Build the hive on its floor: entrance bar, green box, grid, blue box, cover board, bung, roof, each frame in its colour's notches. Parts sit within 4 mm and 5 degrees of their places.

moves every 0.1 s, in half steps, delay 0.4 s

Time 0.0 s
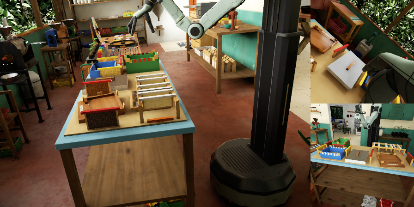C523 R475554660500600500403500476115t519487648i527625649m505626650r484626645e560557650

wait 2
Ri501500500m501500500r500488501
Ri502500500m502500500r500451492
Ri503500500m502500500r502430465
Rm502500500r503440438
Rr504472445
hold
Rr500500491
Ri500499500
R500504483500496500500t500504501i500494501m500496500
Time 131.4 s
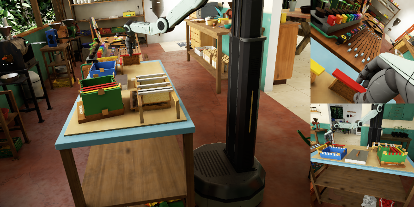C523 R441608759500600500489500599020t519536649i531574650m508577650r487549579e513547672

Rt501511497i499493498m500497498r500500498
Rt501516496i499492498m500495497r500500496
hold
Rr500500496
R500500500t502514496r500500497
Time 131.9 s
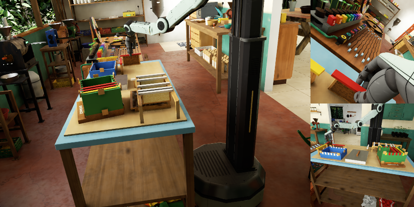C523 R441608759500600500489500599015t519537649i531571650m508571650r487549579e513547672

Ri499492498r500500497
Rr500501497
hold
R500492500r500501497e498490501
R500478500e498476501
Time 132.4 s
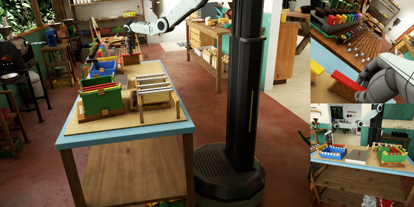C523 R441608759500600500489500599013t519539649i531571650m508572650r487549574e513547672

R500462500r500501497e498462501
R501450497e498456501
R501442497e500454500
R500448500e498454501
R500454500r500501499e498456501
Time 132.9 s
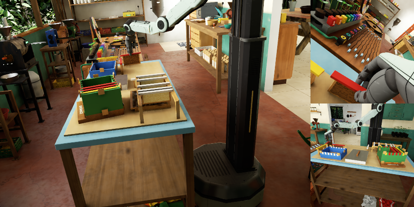C523 R441606759500600500489500599013t519539649i531570651m508572650r487550570e513545672

R500456500e498456501
R500456500e498456501
R502458499e498456501
R502458499e498456501
R500462500e498456501
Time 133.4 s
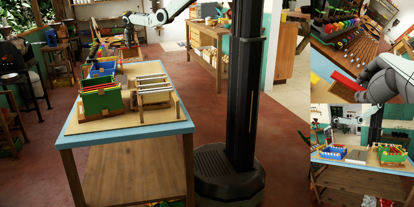C523 R441593759500600500489500599013t519539649i531570651m508572650r487551568e513533672

R500474500e498462501
Re498482501
hold
hold
hold
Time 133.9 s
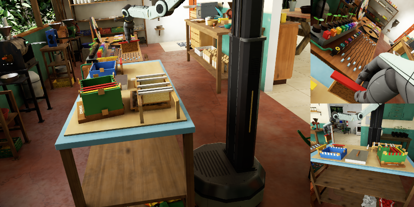C523 R441580759500600500489500599013t519539649i531570651m508572650r487552567e513521672

hold
R492496473t503516496i498491497m499493497
R482494447t504518494i498490496m499492496
R472492421499498498500t504519494
R466490404
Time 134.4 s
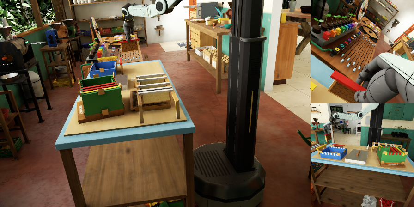C523 R441579759500600500489500599013t519539649i531570651m508572650r487552567e513519672

R466490397500498500500
R468490397500496500500
R470490398
R472492397499498498500
R472492395497498499500
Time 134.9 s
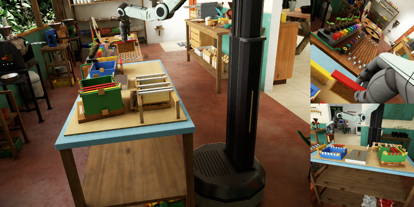C523 R434578740500600500488500599012t520539649i531571650m508572649r487552567e513526662

R472490395497496499500
R476490396
R476490396500496500500
R479490397
R480490396
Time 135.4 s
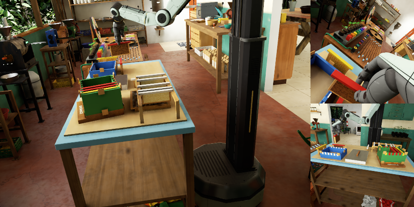C523 R426575712500600500485500599012t520539649i531571650m508572649r487552567e512534647

R480490394497498499500
R482490394497496499500
R484492395
R486492394500496500500
R488490393
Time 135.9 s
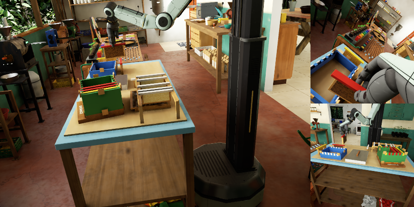C523 R420573683500600501483499598012t520539649i531571650m508572649r487552567e511537634

R488490393
R489490395497496499500t502518494m500493497
R491490397
R492490394
R494490393500498500500
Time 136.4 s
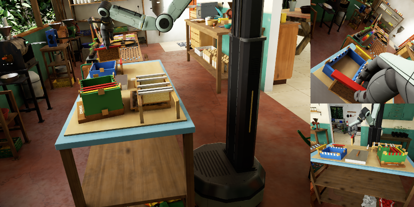C523 R416570654500600501480499598012t520539649i531571650m508572649r487552567e510538621

R496490393500496500500
R499490394
R499490396497496499500
R499490396
R501490395500498500500
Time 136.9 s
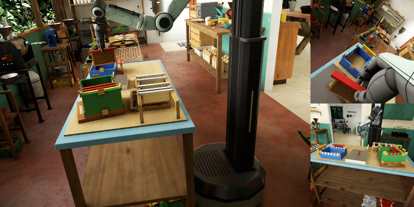C523 R414568624500600501477499597012t520539649i531570650m509572650r487552567e507536607

R502490392500496500500
R504490392
R508494395
R508500397498496501500
R508508397
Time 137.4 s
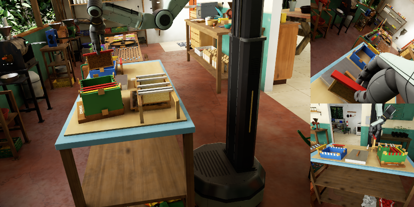C523 R414565595500600501475499597012t520539649i531570650m509572650r487552567e506531594

R510520400499496498500
R509524409
R508522431
R505514456498498501500
R503506480
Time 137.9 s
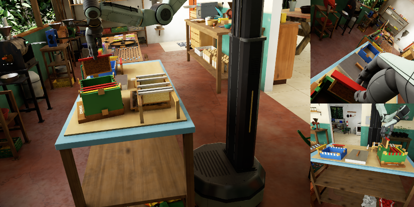C523 R416566569500600501472499596012t520539649i531570650m509572650r487552567e504524579

R500500496
hold
hold
R501506502499504503500
R501518502498508505500
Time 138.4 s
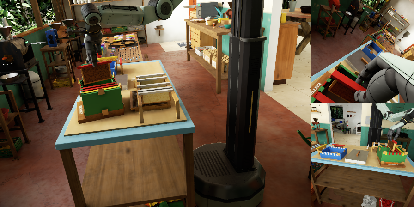C523 R418571552500600501470499596012t520539649i531570650m509572650r487552567e504516570

R499540503499508503500
R499558503
R499568503497500499500
R501570502493500498500
R501556502489500498500
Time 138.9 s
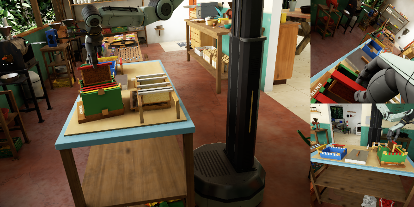C523 R418574553498600499474500597012t520539649i531570650m509572650r487552567e504517570

R499536503489500498500
R500516504
hold
hold
hold
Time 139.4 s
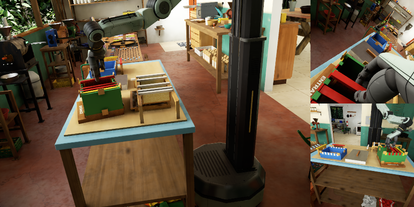C523 R418591553500600494475506597012t520539649i531570650m509572650r487552567e502515571

R502504499501498502500
R502506499501498504500
R502512499
R499512498503500501500t502514496i498492497m499495498
R500510500t501505499i499497499m500498499
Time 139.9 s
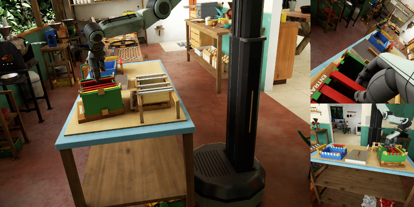C523 R418592553500600493475507597012t520539649i531570650m509572650r487552567e502516572

Rt500499500i500501500m500501500
hold
Rt500499500i500501500m500501500
Rt500499500
Rt500497500i500503500m500503500
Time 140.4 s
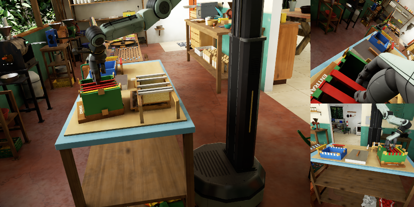C523 R418595553499600494474505596014t520539649i531571650m508572650r487552567e502515571

Rt500496500i500504500
Ri500503500
Rt500495500
hold
hold
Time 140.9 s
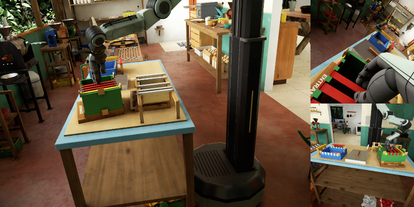C523 R418595553499600494474505596018t520537649i531574650m509575650r487552567e502516571

Rt500495501
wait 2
R499478509500498500500t500492501i500504500m500503500r500498505
R497456520500494500500t500491501r500497508
R495458543500488500500t500498500r500498509
R493468562500484500500t500503500r500499507
R493476577500480500500r500500505
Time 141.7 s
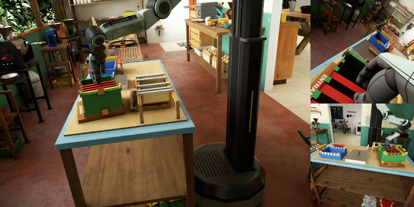C523 R418595553499600494474505596022t520535648i531576650m509576650r487552567e502516571

R491482589502476499500
R491492602502474499500
R491500608503472501500
R492506610503472501500
R496510608501472502500
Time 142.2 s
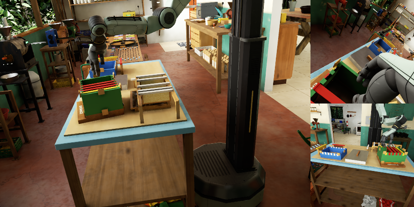C523 R416585566499600494462506592029t520531649i531580650m509579650r487548578e509530581

R498514608501472502500
R498514608503474501500
R499512607503474501500
R502514608502472499500
R502514608502472499500
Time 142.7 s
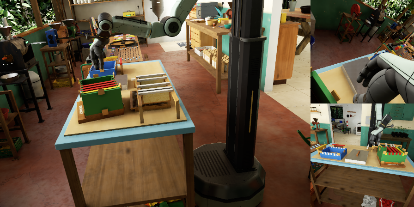C523 R414585595501600495439505579029t520532649i531580650m509579650r487549579e517543599

R504514607501474502500
R506512607501474502500
R508514606501472502500
R510512605501472502500
R512512607503472501500
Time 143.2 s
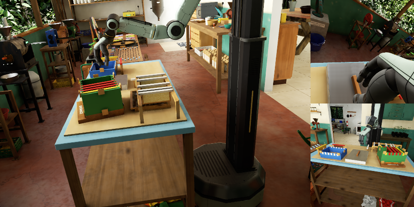C523 R414589624502600497421504561029t520532649i531580650m509579650r487549579e524549614

R512512607503472501500
R512514607501474502500
R515514608501474502500
R517514607501472502500
R518512606501472502500
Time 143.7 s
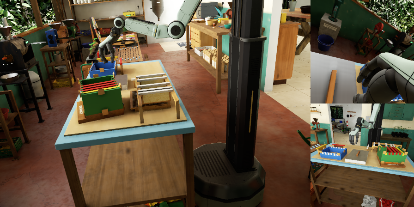C523 R416593654502600498407503538029t520532649i531580650m509579650r487549579e527550628

R520512606503472501500
R521512603503474501500
R522512599501474502500
R522510592501476502500
R516506571501482502500
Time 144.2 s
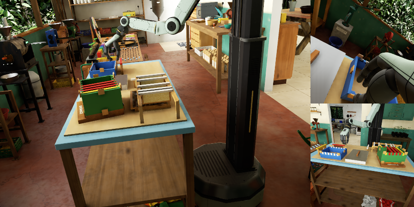C523 R420596683501600499401502512029t520532649i531580650m509579650r487549579e525545644

R510504545503488501500
R505502519502494499500
hold
hold
hold
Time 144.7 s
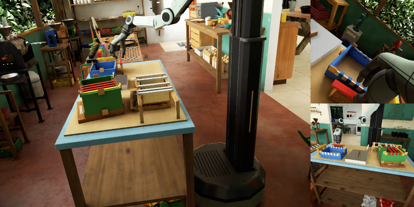C523 R426599709500600499401500489029t520532649i531580650m509579650r487549579e521533662

R501504502
R501518502
R501530502
R500536500
R500532500501500502500
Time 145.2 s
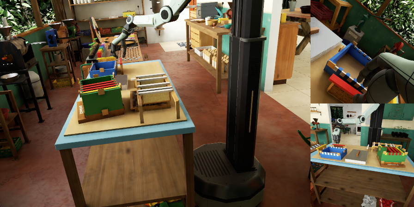C523 R426600711500600500401500487029t520532649i531580650m509579650r487549579e520531665

R500518500
hold
hold
R501500497t500503500i499496500m500498500
Rt500506500i499493500m500495500
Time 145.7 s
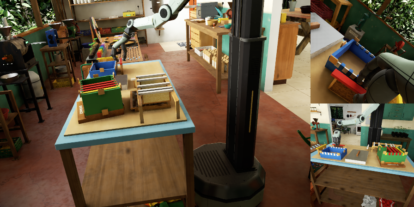C523 R426606712500600500401500487029t520532649i531580650m509579650r487549579e519528666

Rt500506500i500493500m500495500
Rt500506500i500493500m500494500
Rt500506500i500493500m500494500
Rt500501499i500498499m500494500
Rt500504498i499496498m499499499
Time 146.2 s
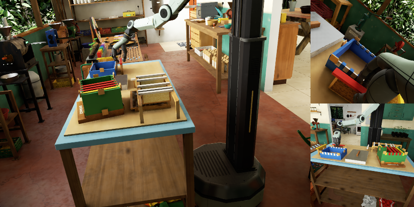C523 R427608712500600500401500487023t520534649i531576651m509577650r487549579e519529666

Rt500510497i499495498m499498498r500500499
Rt501515496i499494498m499497497r500500496
Rt501515496i499493498m500495498
Rr500500496
Rr500500497
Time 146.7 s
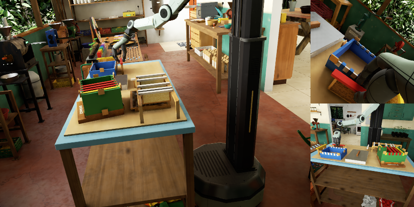C523 R427608712500600500401500487015t520537649i531571650m509571651r487549579e519529666

Rt502513497r500500497
Rr500501497
hold
R500496500t502515496i498492498m499493497r500501497
R500476500t503517495i498490497m499492497r500501497
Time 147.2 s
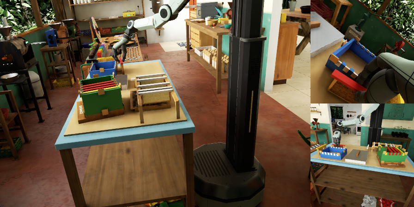C523 R427608712500600500401500487013t519539649i531571650m508572650r487549574e519529666

R499454498t503518494m499492496r500501497
R498434488500502500500r500501498
R493424477500506500500r500501499
R490420463500510500500
R488420451499512498500
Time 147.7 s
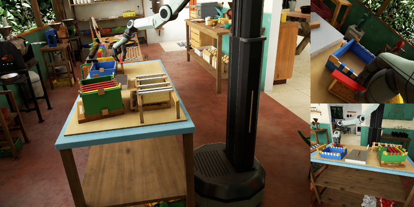C523 R426606712500600500401500487013t519539649i531571651m508572650r487550570e519530665

R483436432499518498500
R480458411499524498500
R479474399500526500500
R478478395500526500500
R480482394500528500500
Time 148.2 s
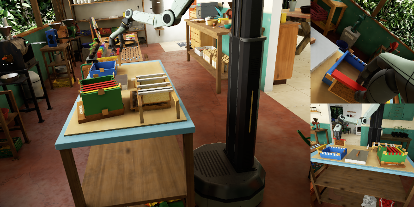C523 R425586704499600500400500494012t519540649i531571651m508572649r487551568e522537658

R482484396500528500500
R484484395497528499500
R484484395497528499500
R486484394500528500500
R488484393500526500500
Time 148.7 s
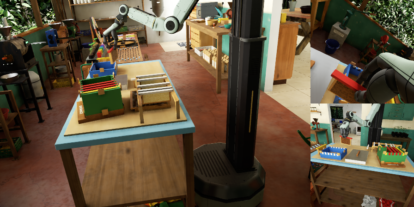C523 R419577678500600501402499519012t519540649i531571651m508572649r487551568e524545641

R490484393500526500500
R490482393500528500500
R492482394499528498500
R492484394499528498500
R494484393500528500500
